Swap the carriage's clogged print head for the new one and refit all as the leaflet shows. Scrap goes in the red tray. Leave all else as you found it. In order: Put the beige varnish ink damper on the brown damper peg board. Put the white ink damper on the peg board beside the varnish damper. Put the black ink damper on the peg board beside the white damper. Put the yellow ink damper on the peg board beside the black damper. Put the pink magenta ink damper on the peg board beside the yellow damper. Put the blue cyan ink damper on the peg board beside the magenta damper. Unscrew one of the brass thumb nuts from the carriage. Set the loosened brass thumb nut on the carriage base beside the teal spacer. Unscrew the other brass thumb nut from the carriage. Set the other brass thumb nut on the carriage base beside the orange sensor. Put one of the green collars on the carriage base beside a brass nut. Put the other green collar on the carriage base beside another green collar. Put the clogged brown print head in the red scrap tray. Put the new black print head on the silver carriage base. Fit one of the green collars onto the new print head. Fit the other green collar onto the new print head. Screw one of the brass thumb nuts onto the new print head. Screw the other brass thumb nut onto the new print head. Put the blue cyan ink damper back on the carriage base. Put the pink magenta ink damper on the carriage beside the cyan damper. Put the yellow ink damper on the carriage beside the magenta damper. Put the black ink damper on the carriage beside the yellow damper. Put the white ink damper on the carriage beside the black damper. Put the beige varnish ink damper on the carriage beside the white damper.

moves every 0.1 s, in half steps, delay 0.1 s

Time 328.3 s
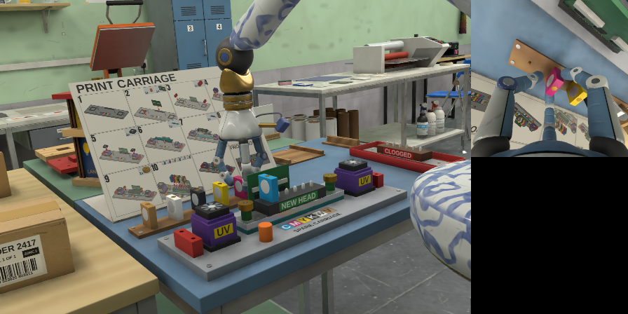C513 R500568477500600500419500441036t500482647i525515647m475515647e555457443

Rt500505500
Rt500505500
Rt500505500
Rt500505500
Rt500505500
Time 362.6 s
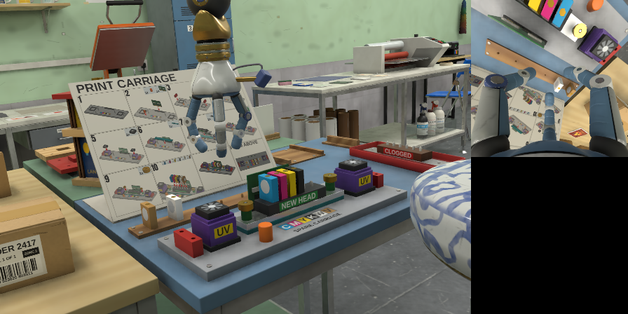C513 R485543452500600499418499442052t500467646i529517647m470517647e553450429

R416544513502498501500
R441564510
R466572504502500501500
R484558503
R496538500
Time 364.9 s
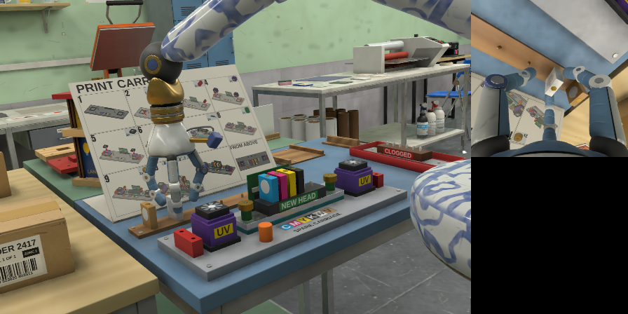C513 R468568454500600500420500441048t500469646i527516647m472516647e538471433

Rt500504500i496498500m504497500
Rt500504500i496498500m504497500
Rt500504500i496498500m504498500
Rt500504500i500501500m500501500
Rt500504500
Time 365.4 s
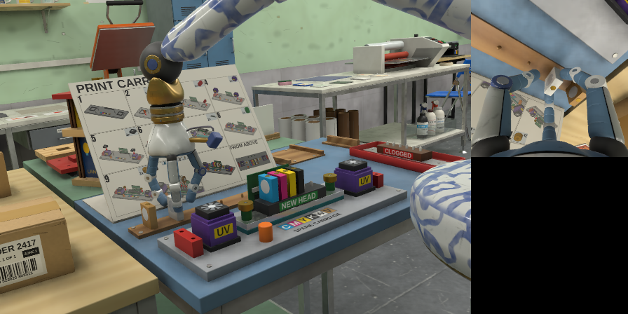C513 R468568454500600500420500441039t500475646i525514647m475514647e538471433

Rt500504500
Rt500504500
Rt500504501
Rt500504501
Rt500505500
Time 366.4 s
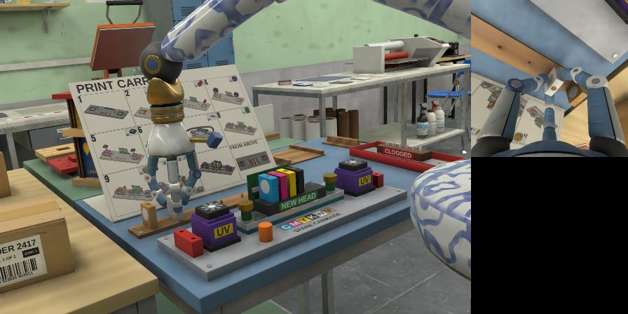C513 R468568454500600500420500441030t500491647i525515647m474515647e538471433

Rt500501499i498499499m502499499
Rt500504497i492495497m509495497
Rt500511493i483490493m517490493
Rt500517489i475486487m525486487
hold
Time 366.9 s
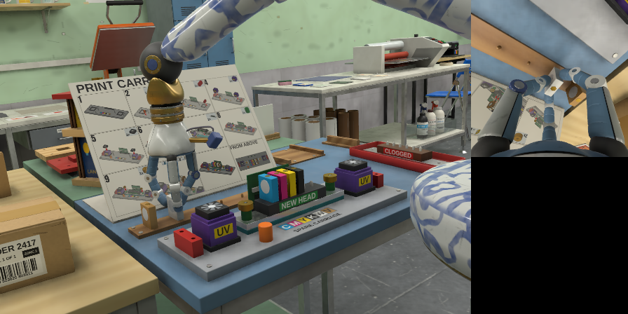C513 R468568454500600500420500441023t500495645i523512646m477512646e538471433

hold
Rt500514491m524488488
hold
Ri476488488
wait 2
R500488500
R500474500
R502454501
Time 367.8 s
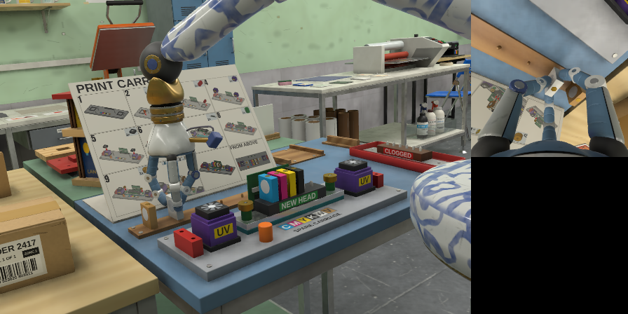C513 R468567454500600500420500441022t500496644i523512646m477512646e539470432

R506434502
R516414504
R530402505
R554414510
R578436515
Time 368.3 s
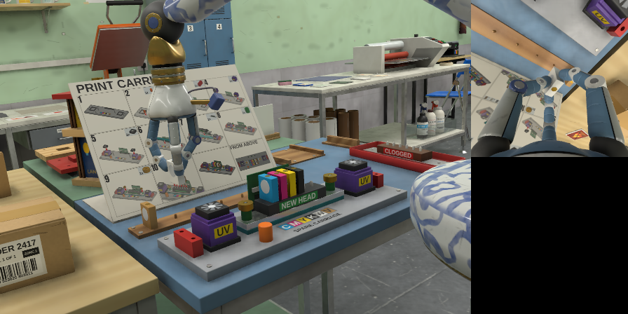C513 R473546455500600500420500441022t500496644i523512646m477512646e548457431

R595464519t500513492i476489487m524488487
R606486519499502497500
R611498516
R612500515e567448482
R611498506
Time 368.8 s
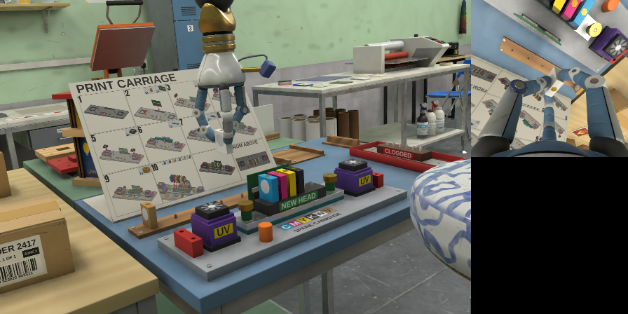C513 R496540459500600500419500441022t500496644i523512646m477512646e563443430

R609498494500502500500
R599502469
R586508449
R560534448m525489487
R536560462
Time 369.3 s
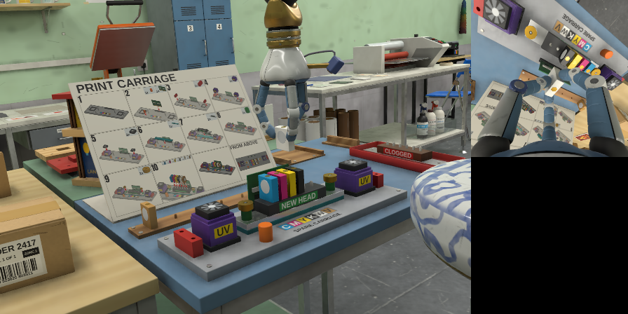C513 R525541453499600500418499442022t500496644i523512646m477512646e582431420

R514558480
R505540493
R501522498
R500512500
hold
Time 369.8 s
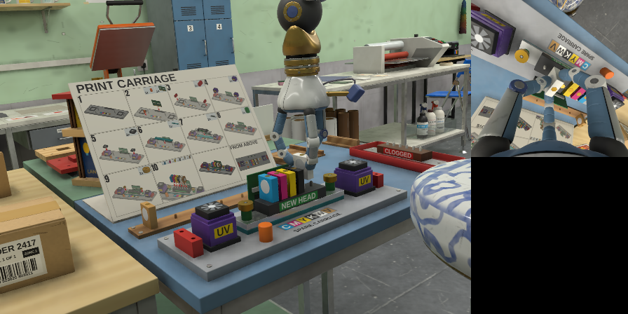C513 R528553449500600500418500442022t500496644i523512646m477512646e579433423

Rt500512493i475490487m525489487
hold
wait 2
R500502500497498501500
R497506501496498505500
R497510501495498507500
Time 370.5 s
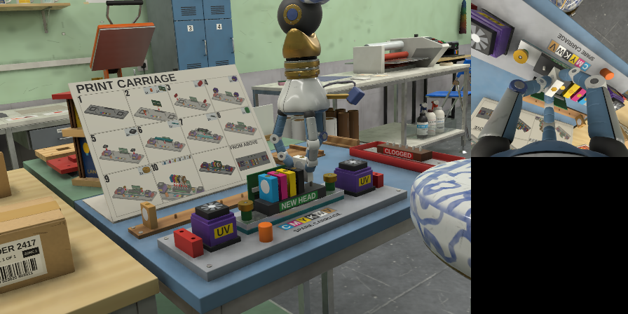C513 R528554449498600498419498442022t500496644i523513646m477512646e579433424

R500512500
R502512501
R502512501
R500510500
R500510500
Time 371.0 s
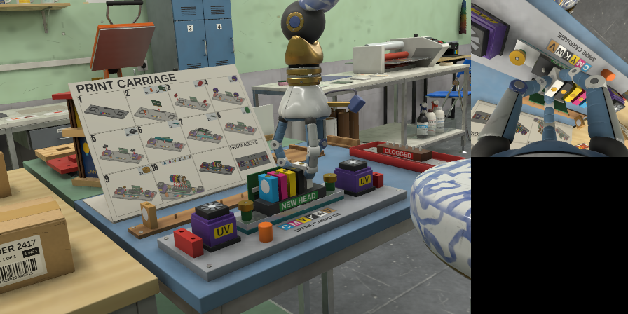C513 R528557449497600497419496441022t500496644i523513646m477512646e577434425

R500508500t500511493m526490486
R500500500
hold
hold
hold
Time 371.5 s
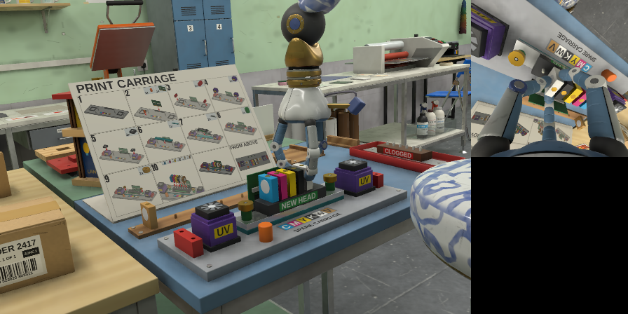C513 R528557449497600497419496441022t500495644i523513645m477512646e577434426

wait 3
R500504500
R500508500
R500512500
R500516500t500510495i474490487
R500520500
R500524500t500514492i477487489m523487489
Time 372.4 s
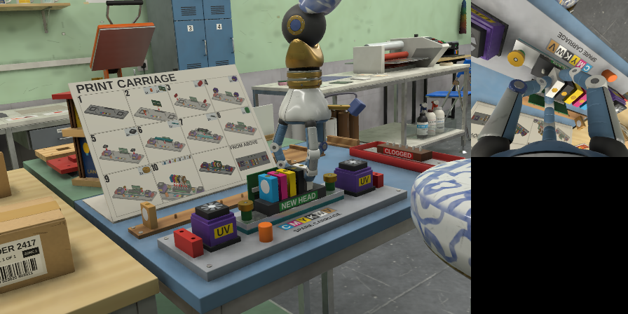C513 R528558449496600497419495441022t500496644i523513645m477513645e577434426

R499498502500500500500
hold
R498502499
hold
hold
hold
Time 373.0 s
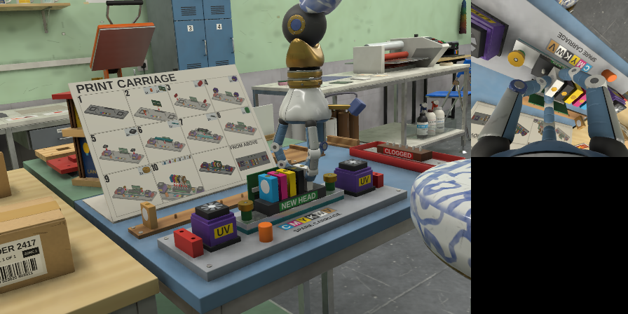C513 R528557449496600497419495441022t500495644i523512645m477512646e577434426

R500500500
R500498500
R500496500
hold
hold
R500500500
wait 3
R500498500t500510494i485493494m514493494
Rt500502499i497499499m503499499
Rt500499500i501500500m499500500
Rt500499500i501500500m499500500
Rt500498500i501501500m499501500
R500496500501502498500t500498500i501501500m499501500
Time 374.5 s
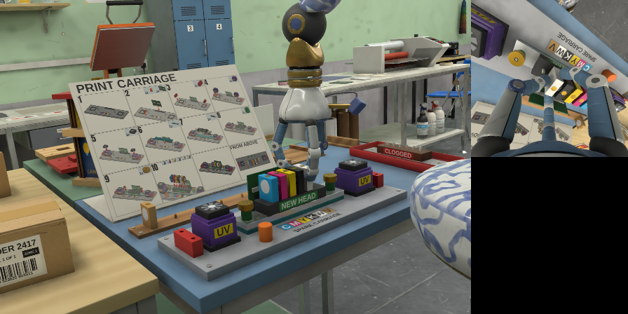C513 R528557449496600497419495441027t500493645i526513646m475513646e578434426

R500484500t500488500i506505500m494504500
R500468500500498500500t500477501i511507500m489507500
R496450500t500478501i509507500
R485442499t500486501i505504500m495504500
R449452498i500501500m500501500
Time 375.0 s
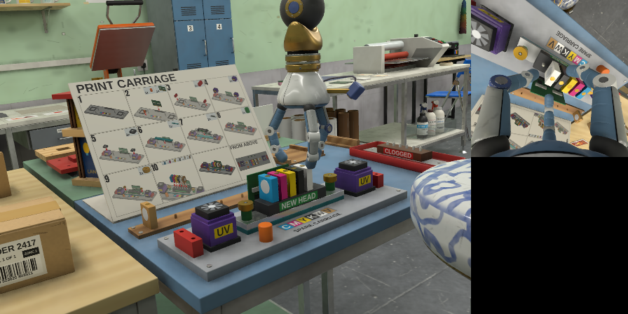C513 R527549449496600497419495441058t500470646i535520646m465519646e581432423

R415472498t500498500i498499500m503499500
R396490497501502498500i496498500m504498500
R393498496501502498500i496498500m504498500
R393500496501500498500i496498500m504498500
R394502496
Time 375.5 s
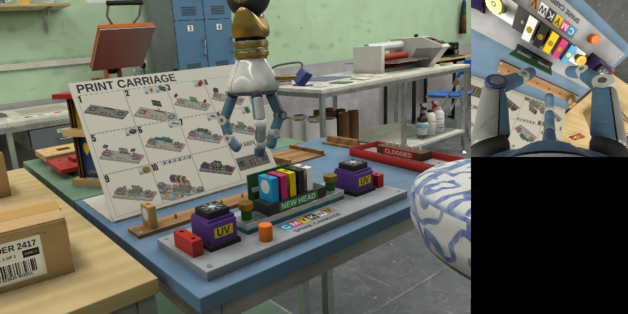C513 R501544448499600498419498441055t500466647i531518646m469518646e567439426

R394502496502500501500
R393502496502500501500
R393504496502500501500
R394508496503500499500
R401522497
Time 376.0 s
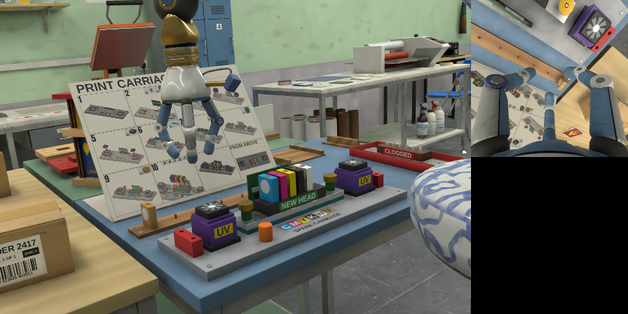C513 R472544447501600499419500441052t500466647i530517646m471517646e546457428

R410542496502500501500
R434564499
R462574498
R485560501
R496540500
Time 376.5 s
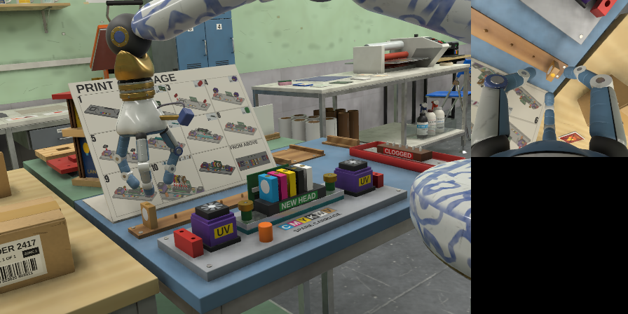C513 R458559446501600499419501441052t500466647i530517646m471517646e533477428

R497520501
R500510500
hold
hold
hold
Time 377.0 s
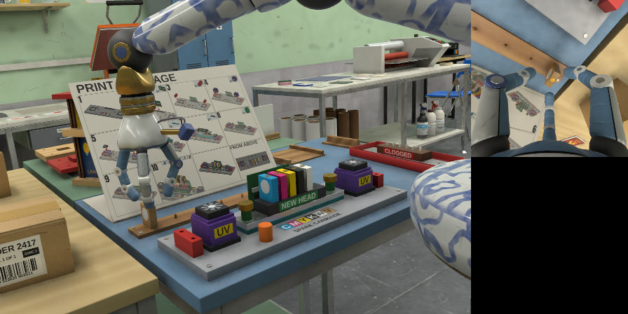C513 R457562446501600500419500441052t500466647i530517646m471517646e533478428

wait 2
R501512503502502501500
R501524503
R501528503
R499520502
R500512500
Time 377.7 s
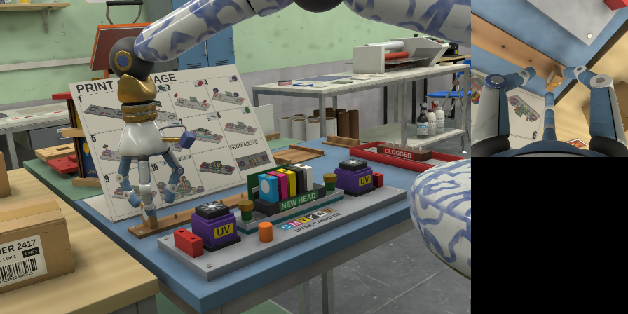C513 R457567447500600500419501442052t500466647i530517646m471517646e532480428

R500506500
hold
hold
R500500500t500503500i498499500m502499500
Rt500505500i496498500m504498500
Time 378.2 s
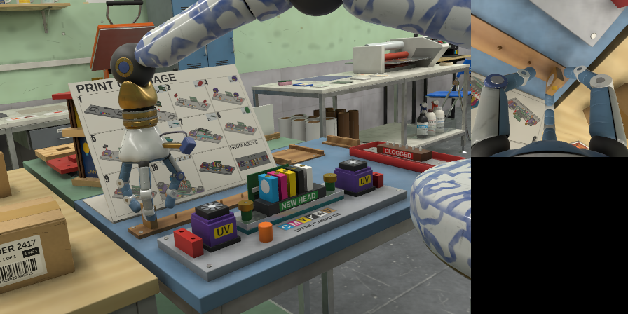C513 R457568447500600500419500442051t500467646i530517646m471517646e532480429

Rt500505500
Rt500505500i496498500m504498500
Rt500505500i496498500m504498500
Rt500505500i496498500m504498500
Rt500505500i501500500m499500500
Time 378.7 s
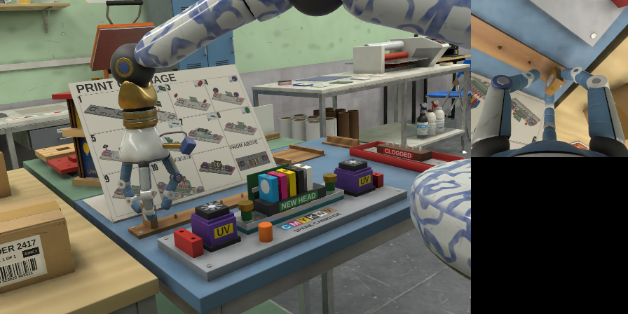C513 R457568447500600500419500442039t500476646i525514647m476514647e532480428

Rt500505500m499501500
Rt500505500
Rt500505500
Rt500505500
Rt500505500
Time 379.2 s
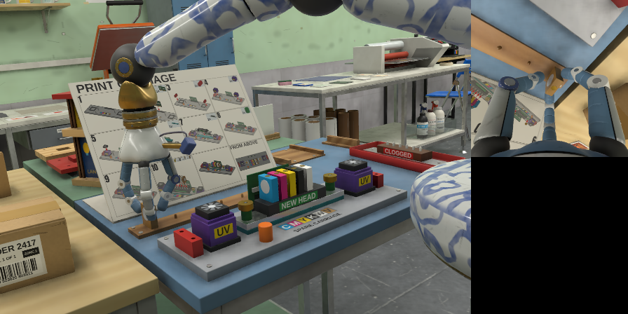C513 R457568447500600500419500442035t500484647i526515646m475515647e532480428

Rt500505500
Rt500505500
Rt500505500
Rt500505500
Rt500505500
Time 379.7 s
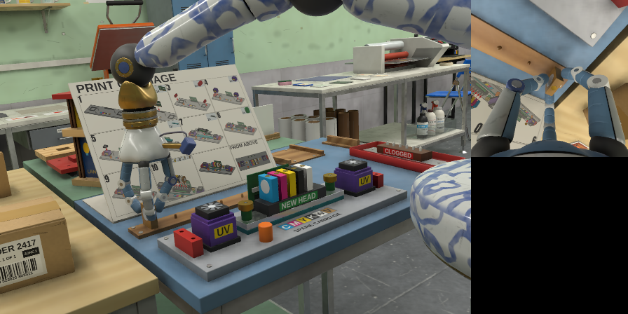C513 R457568447500600500419500442030t500491647i526515646m475515647e532480428

Rt500502500i499500500m501499500
Rt500505497i492496497m508495497
Rt500502500i498499500m502499500
Rt500502499i497499499m503499499
Rt500509495i488493496m513494495
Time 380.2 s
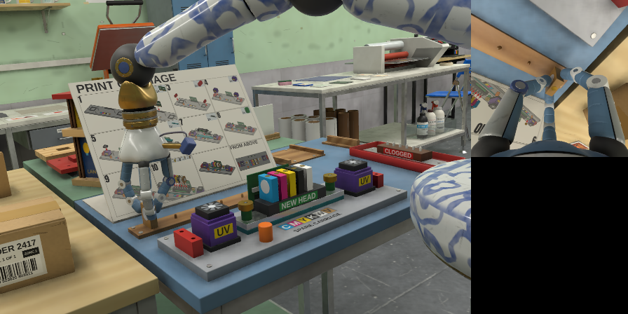C513 R457568447500600500419500442026t500495646i525514646m476514647e532480428

Rt500516490i479488490m522488489
Rt500517489i476486488m524486487
Rt500515490i477487488m523487488
hold
Rt500514491i477488488
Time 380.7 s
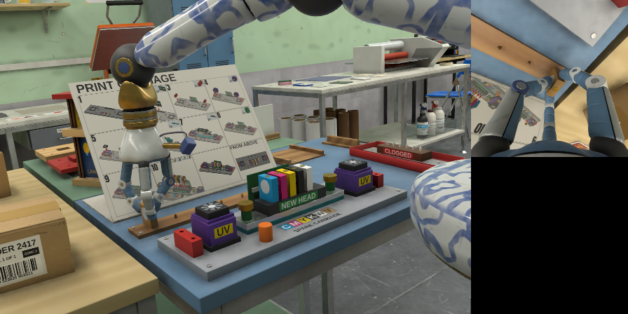C513 R457568447500600500419500442021t500498644i524513646m478513646e532480429

hold
hold
R500490500
R500476500
R502458501
R504440501
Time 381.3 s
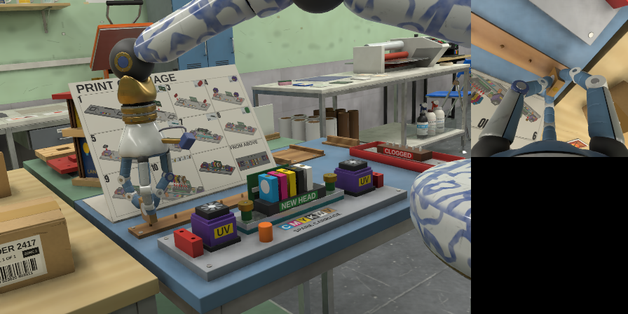C513 R457563447500600500419500442021t500498644i524513646m478513646e533478428

R512420502
R523406507
R544412513
R566428518
R584456526
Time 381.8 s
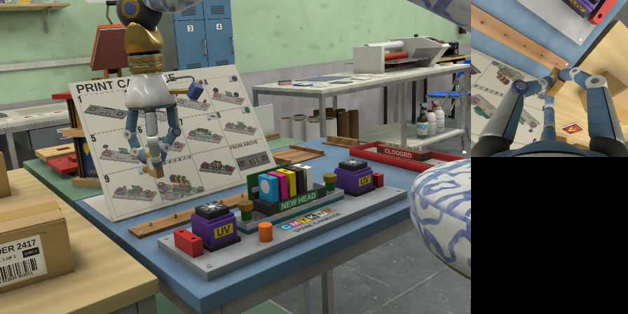C513 R464544449500600501419500442021t500498644i524513646m478513646e539466428

R596482530
R601496532
R602498530t500513492i476489488m524488488
R602500530
R602500530499502497500
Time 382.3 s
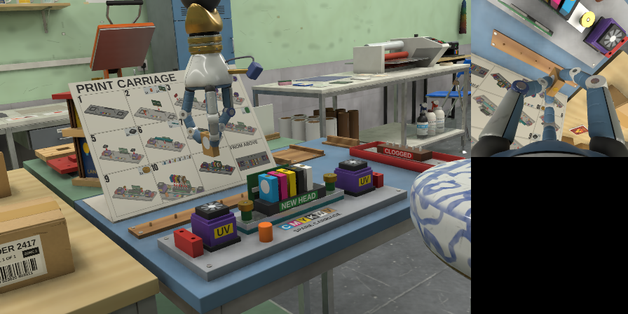C513 R493540457499600501419500442021t500498644i523513646m478513646e562444430

R603498526
R605498523
R605498512
R601500498
R591504468
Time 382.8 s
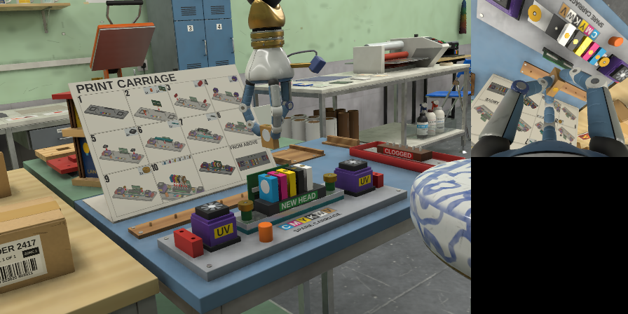C513 R521540461500600500418500443021t500498644i523513646m478513646e579433426

R576512445
R548536452
R522558470
R507556488498500499500
R501536496
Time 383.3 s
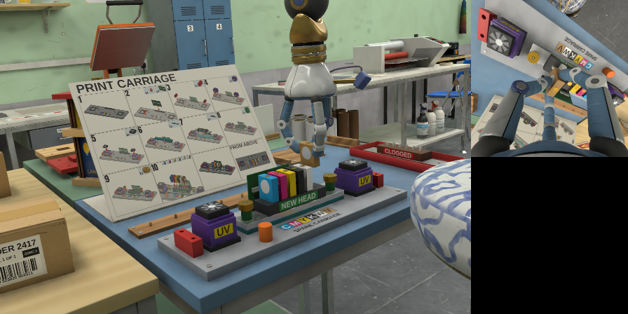C513 R532549452500600500418500443021t500498644i523513646m478513646e584431422

R503518499
R500508500
R500504500t500512493i476488487m524489487
hold
hold
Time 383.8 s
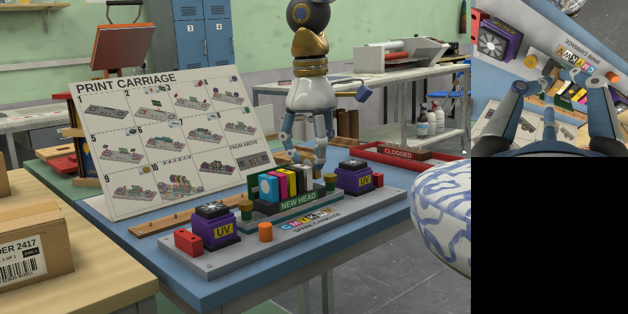C513 R532553452500600500418500443021t500497645i524513646m478513646e581432424

hold
hold
R499502502499500504500
R501506503495500509500
R502508505494500511500
R501510503e499502504
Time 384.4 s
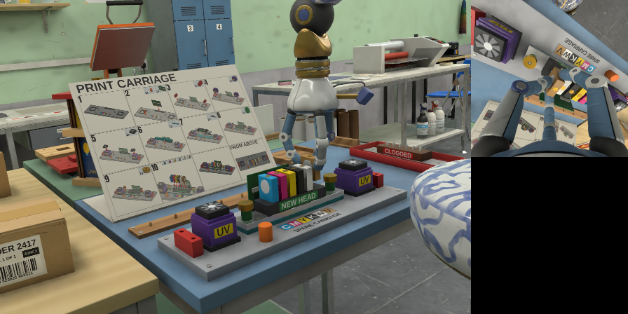C513 R532554452496600498418495443021t500497645i524513646m478513646e582432425

R500512500i475489487e493504502
R500512500e492504503
R502510501
R500510500
R500508500
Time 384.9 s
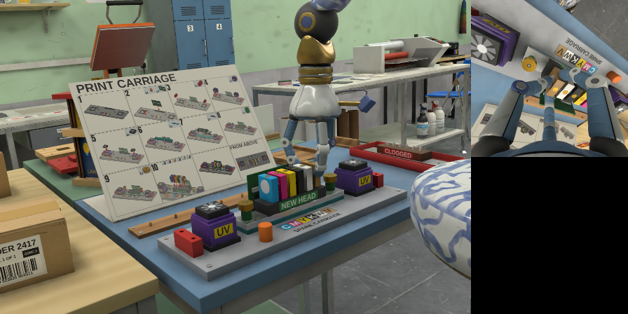C513 R532557452494600497418494443021t500497645i523513646m478513646e581433426

R500506500
R500500500
hold
hold
hold
hold
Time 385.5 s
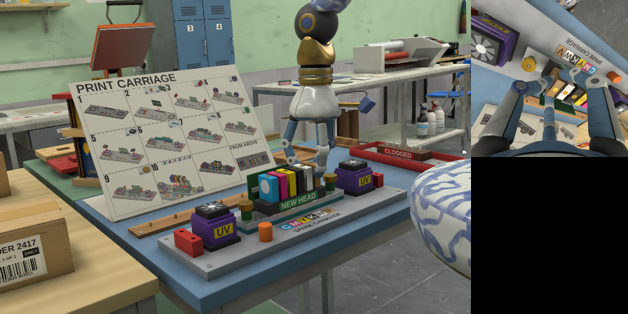C513 R532557452494600497418494443021t500497645i523513645m478512645e581433427

hold
R500502500
R500508500
R500512500
R500516500t500511493i475490487m525490487
R500520500
R500522500t500515491i478487490m522487489
R497500501500500500500
